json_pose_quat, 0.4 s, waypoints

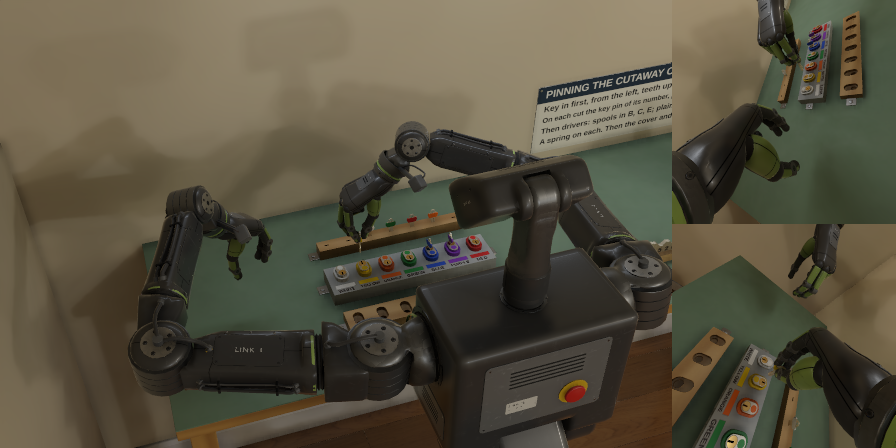R 489 104 934, 0 3 -100, 6 100 3, 0, tips 15 41 124, 23 55 125, 6 54 125, -10 43 56, -22 42 51. L 450 340 953, -1 0 -100, -58 81 1, 50, tips 15 -15 125, 24 -79 125, 6 -80 126, -10 -40 66, -21 -39 59. Base. Camera -745 488 1998, 75 -20 -63, -29 -96 -4
{"right": {"position": [0.489, 0.104, 0.934], "rotation": [0.000, -0.031, -0.999, -0.015], "gripper": 0.000, "thumb": [0.015, 0.041, 0.124], "index": [0.023, 0.055, 0.125], "middle": [0.006, 0.054, 0.125], "ring": [-0.010, 0.043, 0.056], "little": [-0.022, 0.042, 0.051]}, "left": {"position": [0.450, 0.340, 0.953], "rotation": [0.006, 0.306, -0.952, -0.003], "gripper": 0.050, "thumb": [0.015, -0.015, 0.125], "index": [0.024, -0.079, 0.125], "middle": [0.006, -0.080, 0.126], "ring": [-0.010, -0.040, 0.066], "little": [-0.021, -0.039, 0.059]}, "base": [0.000, 0.000, 0.000]}

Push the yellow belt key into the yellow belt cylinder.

{"right": {"position": [0.485, 0.103, 0.933], "rotation": [0.005, 0.001, -1.000, -0.016], "thumb": [0.018, 0.062, 0.116], "index": [0.021, 0.045, 0.121], "middle": [0.005, 0.045, 0.121]}, "left": {"rotation": [0.006, 0.306, -0.952, -0.004], "thumb": [0.015, -0.015, 0.124]}, "base": [0.000, 0.000, 0.001]}
